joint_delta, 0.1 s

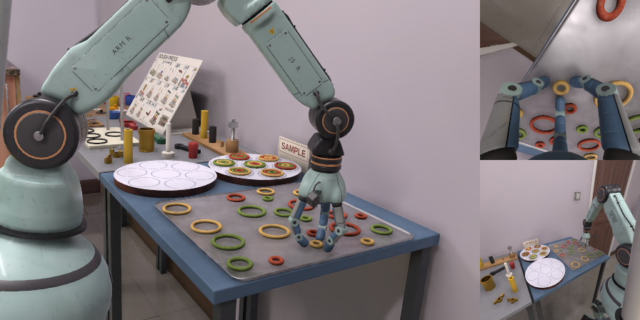R joints 30 29 103 7 40 -125, 407 -251 18, 0 0 -100, 1 100 0, 37, tips 0 -27 147, 23 13 147, -23 13 147. Torso joints 255. Base. Camera -294 -832 419, 62 74 -26, 78 -63 5

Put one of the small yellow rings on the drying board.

R500501500500500500491t500505500i496497500m504497500 B500500500
